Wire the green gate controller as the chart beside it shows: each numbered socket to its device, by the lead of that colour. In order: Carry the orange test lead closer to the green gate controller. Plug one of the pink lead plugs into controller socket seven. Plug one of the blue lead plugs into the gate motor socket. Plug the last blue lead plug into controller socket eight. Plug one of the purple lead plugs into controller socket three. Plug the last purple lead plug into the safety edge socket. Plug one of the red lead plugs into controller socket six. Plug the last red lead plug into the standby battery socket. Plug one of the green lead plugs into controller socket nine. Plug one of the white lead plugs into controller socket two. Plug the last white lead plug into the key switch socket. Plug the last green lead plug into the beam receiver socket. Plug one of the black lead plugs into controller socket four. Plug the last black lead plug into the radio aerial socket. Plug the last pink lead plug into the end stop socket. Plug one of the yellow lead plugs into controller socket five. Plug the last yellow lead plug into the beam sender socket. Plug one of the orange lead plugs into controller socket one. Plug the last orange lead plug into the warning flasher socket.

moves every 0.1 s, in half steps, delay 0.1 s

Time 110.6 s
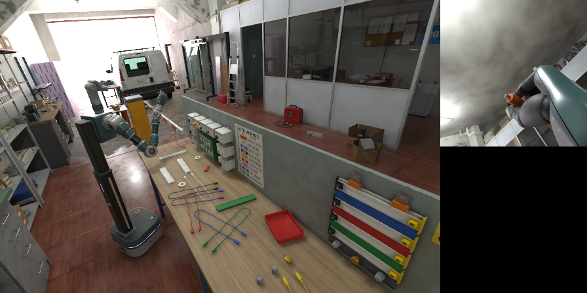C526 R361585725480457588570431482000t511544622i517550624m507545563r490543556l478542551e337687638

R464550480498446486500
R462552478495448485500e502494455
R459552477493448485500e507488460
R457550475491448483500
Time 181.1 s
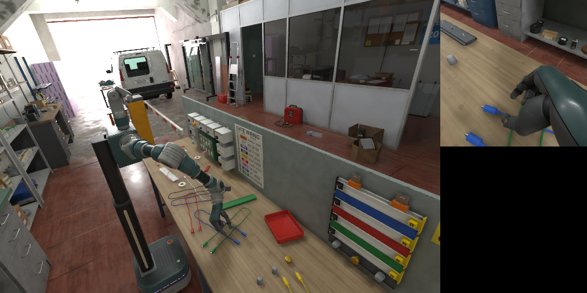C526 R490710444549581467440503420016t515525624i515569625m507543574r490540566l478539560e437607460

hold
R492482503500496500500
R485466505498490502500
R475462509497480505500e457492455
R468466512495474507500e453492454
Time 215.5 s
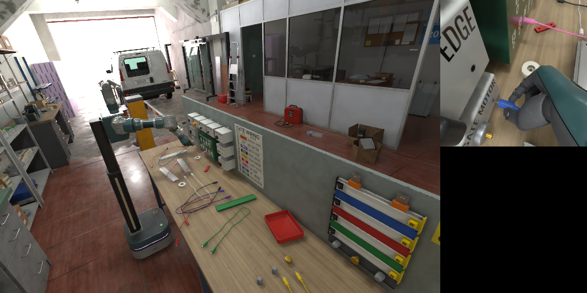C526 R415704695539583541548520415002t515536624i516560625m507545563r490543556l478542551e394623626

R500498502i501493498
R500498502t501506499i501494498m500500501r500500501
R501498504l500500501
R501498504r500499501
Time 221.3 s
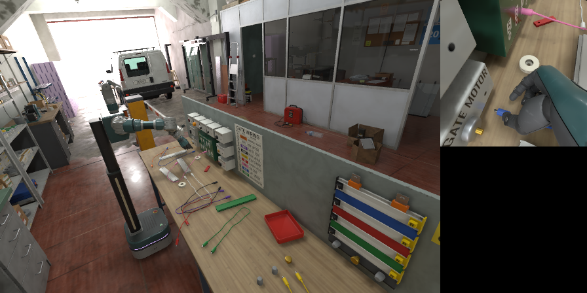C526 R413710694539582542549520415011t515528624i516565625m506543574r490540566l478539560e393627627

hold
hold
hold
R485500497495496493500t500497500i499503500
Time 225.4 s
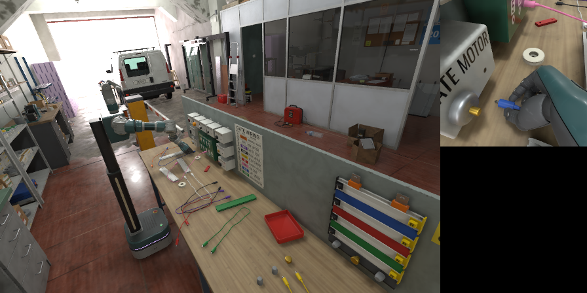C526 R414723696550581531550503413001t515536624i516561625m506544574r490540565l478539559e388637640

Rt501511496m500500497r500500497l501501498
Rm500500497l501500498
R498500500m500500497r500500497l500500498
Rm500500497r500500497l500500498
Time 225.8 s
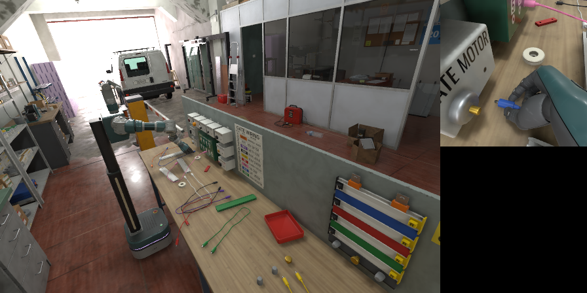C526 R413723697550581532550503413001t515537624i516561625m506544570r490540561l479540555e388637640

hold
R496488499t501513495i501486495m500500497r500501498l500501498
R493470497t501514495m500500497r500501498l500501498
R486452490502500502500t501509497i501490497
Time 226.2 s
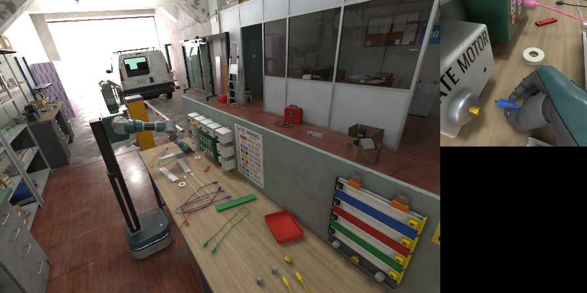C526 R413722696550581532550503413001t515537624i516561625m506544567r490540558l479540553e389637640

R472440481507500503500m500501498r499501499l500501499
R462438468511500506500m500501498r499501499l500501499
R453444462516498509500t502512496i502488496
R454456461516498509500t502514495i503485495r500502499
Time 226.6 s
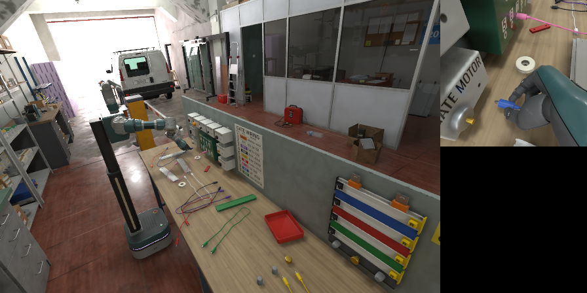C526 R409711693548581535550509414001t515536624i515561625m506545563r490542557l478542551e392629633

R464466470514500508500t502516494i503483494
R476480482507500505500t502519493i503481493
R489490494502500502500t501512496i501488496
Rt501509497i501491497
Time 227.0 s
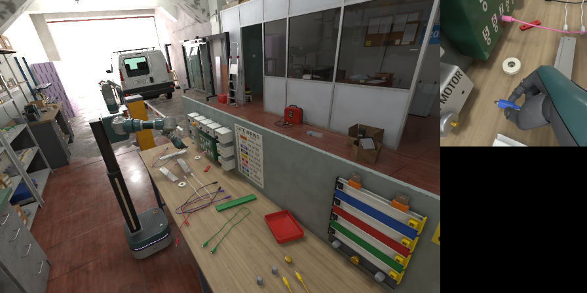C526 R401704686543579543550520415001t515537624i516560625m506545563r490543556l478542551e395625622

hold
R496500501
hold
hold
R496500501
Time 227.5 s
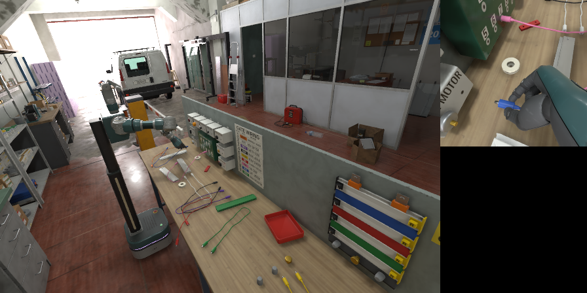C526 R401703686543579543549520415001t515536624i516561625m506545563r490543556l478542551e395625622

hold
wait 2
R512500512500504502500
R531500523499508504500
R547500534497512505500
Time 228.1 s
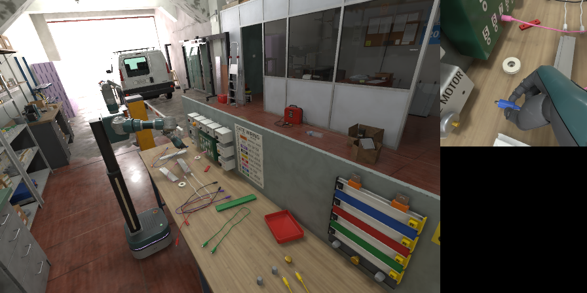C526 R403704687543580543548520414001t515536624i516561625m506545563r490543556l478542551e394625623

R556498539497512505500
R549498534498508502500
R534498522498504500500
R516498511t502511497i501489497
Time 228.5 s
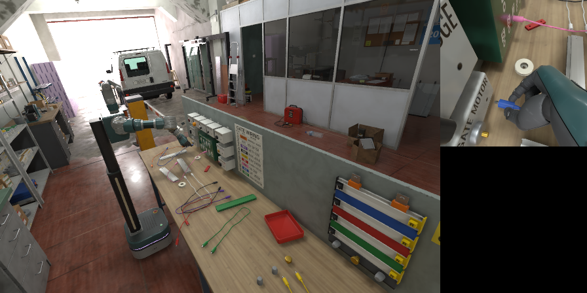C526 R413704694543582538541520411001t515536624i516561625m506545563r490543556l478542551e394625628

Rt502510497i501490497
hold
hold
hold
hold
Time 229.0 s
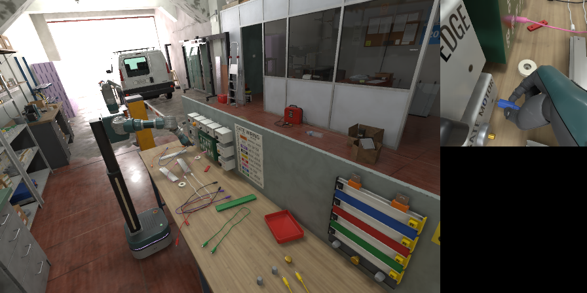C526 R415704695543582538541519411001t515536624i515561625m506545563r490543556l478542551e393625629

R498498500
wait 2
R500498502
R502496502500498500500t501508498i501491497
Ri501492497
Rt501507498
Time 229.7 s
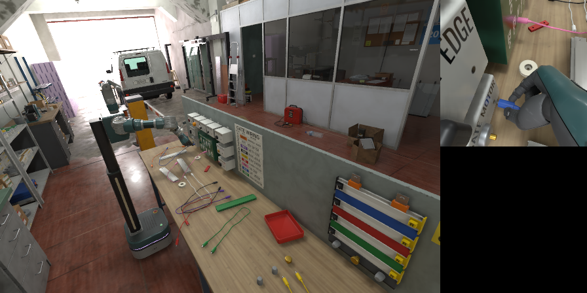C526 R416703695543582538541519411001t515536624i515560625m506545563r490543556l478542551e393625629

R500498502i501494498
R503498504t501507498m500500501r500499501l500500501
R503498504
Rt501506498l501499501
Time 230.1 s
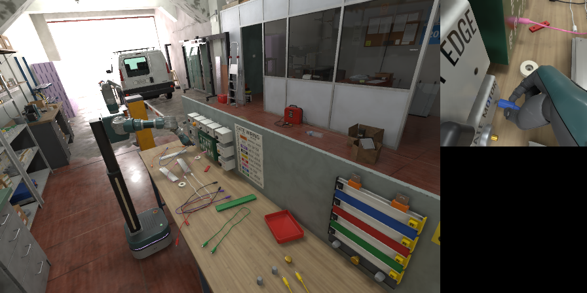C526 R416703695543582538541519411002t515536624i515561625m506545563r490543556l478542551e394625629

R500500502t502508498i501492498
R501500504t502509497i501491497
R501500504t502510497i502489497r500501499l500500499
Rt503511496i502488496l500501499
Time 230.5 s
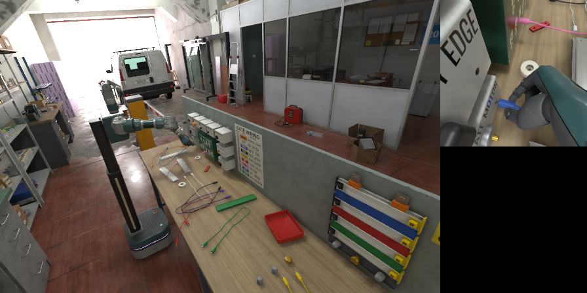C526 R416703696543582538541519411001t515537624i515561625m506545563r490542557l479541552e393625629

Rt503512496i502487496m500500499
Rt503513496i502486495
R500498502
hold
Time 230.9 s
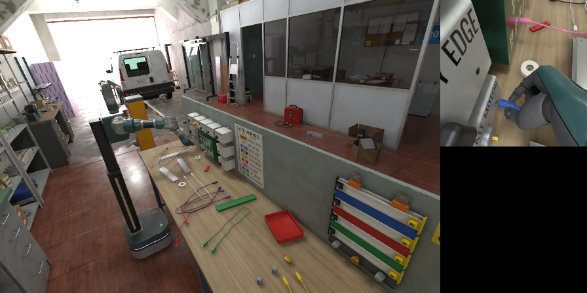C526 R417703696543582538541519411001t515537624i515561625m506545563r490543556l478542551e393625629

R500498502502500500500
R502500502508502499500
R502500502514504500500
R502502502516504499500
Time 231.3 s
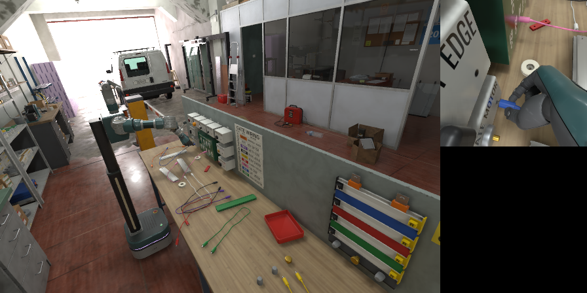C526 R417703696543581540541522411001t514537624i516561625m506545562r490543556l478542551e394625628

R503502504516504499500
hold
hold
hold
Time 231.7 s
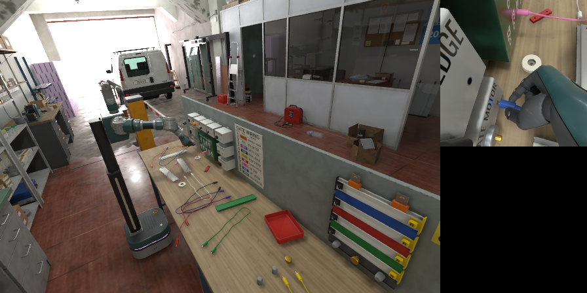C526 R417704696544577546539530413001t513537624i516561625m506545562r490543556l478542551e394626625

R504500501503496495500t506516494i503484494
R506502501505492493500t506517494i503483494
R507502503
R507500505
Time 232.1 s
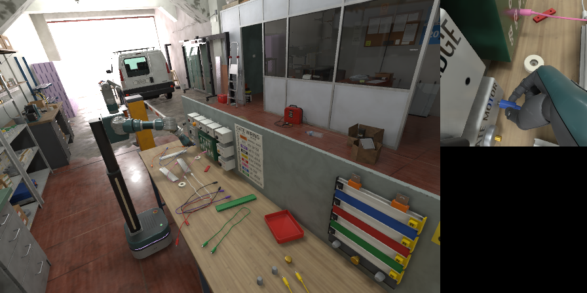C526 R417704696544575549543530415000t514537624i516560625m506545562r490543556l478542551e394626624

R507498507
hold
hold
hold
R503498504t503508497i501491497
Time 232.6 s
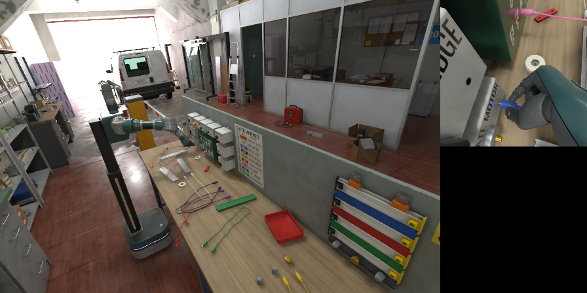C526 R418704696544575549543530415000t513538624i516560625m506545562r490543556l478542551e394626624

Rt500499500i500500501
R500498502i500501500
R498500502500498498500t500499500i500502500
R489502496492496499500t500498500i500502499
R481504493486492500500t500497500i500502500
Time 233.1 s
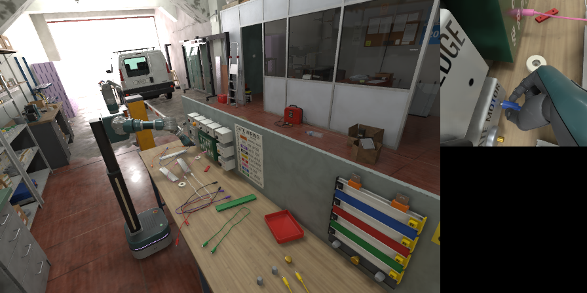C526 R418704696544575549543530415002t513536624i515562625m506545562r490543556l478542551e394626624

R476506492482490501500t500496500i500503500
R478510492482490501500t501496500i500501500m500500501r500499501l500500501
R485518497t501496500m500499505r500498503l500498504
R492524501496498501500t501497500m500499506r500497504l500499503
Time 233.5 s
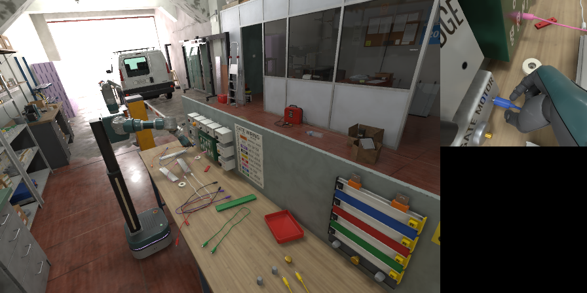C526 R415706694541581543548521415008t513532624i515565625m506545563r490543556l478542551e394626626

R494518503r500499506l501498505
Rt501499500m500498504r500499505l500500503
Rm500498504r500499503l500500503
Rr500500502l500500502
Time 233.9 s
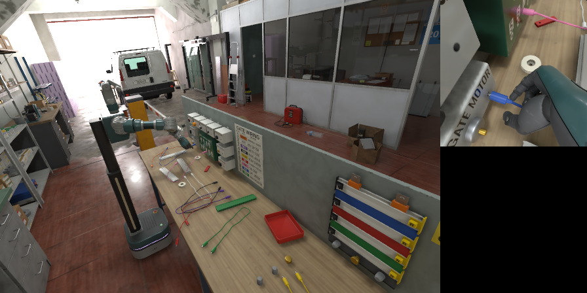C526 R414709695540582542549519415009t514529624i516565625m506543569r490540563l478540556e393628627

Rt501501500i500499500m500502504r500500503l501499503
Rt500503500i500496500
hold
Rt500503500i500496500
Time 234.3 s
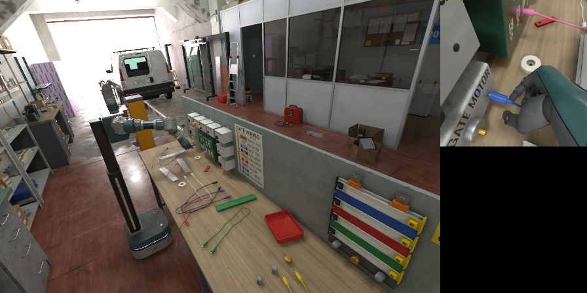C526 R414709695540581542549519415007t515531624i516563625m506543574r490540566l479539560e393628627

Rt500503500i500496500
Ri500496500
Rt500503500i500496500
Ri501496500
